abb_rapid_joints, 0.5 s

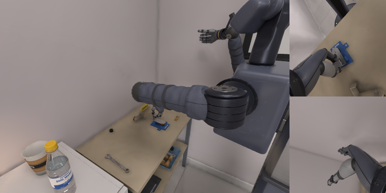R joints 57 61 2 128 38 -96 138, 495 -406 612, 95 30 6, 31 -91 -26, 96, tips 15 -12 123, 21 106 124, 4 106 125, -13 107 122, -28 104 102. L joints 83 6 -104 62 106 -68 -114, 572 -29 68, 45 -5 -89, 85 32 42, 1, tips 15 -38 124, 24 -55 125, 7 -54 125, -10 -43 56, -22 -42 51. Torso joints 698. Base. Camera -45 624 603, 68 -62 -39, -67 -74 -1
T_ROB_R: MoveAbsJ [56.6,60.9,2.0,128.1,37.5,-95.7,138.1], vmax, fine, tool0;
T_ROB_R: g_MoveTo 96.0;
T_ROB_R: Set_thumb [14.9,-12.0,123.1];
T_ROB_R: Set_index [21.1,105.6,124.2];
T_ROB_R: Set_middle [3.9,106.3,125.3];
T_ROB_R: Set_ring [-12.5,106.7,121.6];
T_ROB_R: Set_little [-28.2,104.4,102.2];
T_ROB_L: MoveAbsJ [83.0,5.8,-103.8,62.0,106.4,-68.1,-113.9], vmax, fine, tool0;
T_ROB_L: g_MoveTo 1.2;
T_ROB_L: Set_thumb [15.4,-38.5,124.4];
T_ROB_L: Set_index [24.0,-55.1,125.3];
T_ROB_L: Set_middle [6.7,-54.3,124.9];
T_ROB_L: Set_ring [-10.0,-43.1,55.6];
T_ROB_L: Set_little [-21.8,-41.7,50.9];
Set_torso [698.4];
Set_base [0.0,0.0,0.0];

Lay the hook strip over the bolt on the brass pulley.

T_ROB_R: MoveAbsJ [56.5,61.0,2.2,128.1,37.6,-95.6,138.1], vmax, fine, tool0;
T_ROB_L: MoveAbsJ [83.2,4.9,-104.4,61.2,106.0,-68.8,-109.5], vmax, fine, tool0;
T_ROB_L: g_MoveTo 0.0;
T_ROB_L: Set_thumb [17.4,-50.5,120.4];
T_ROB_L: Set_index [22.7,-50.0,123.6];
T_ROB_L: Set_middle [6.1,-49.3,122.6];
T_ROB_L: Set_ring [-10.1,-43.4,55.4];
T_ROB_L: Set_little [-21.4,-41.7,50.9];
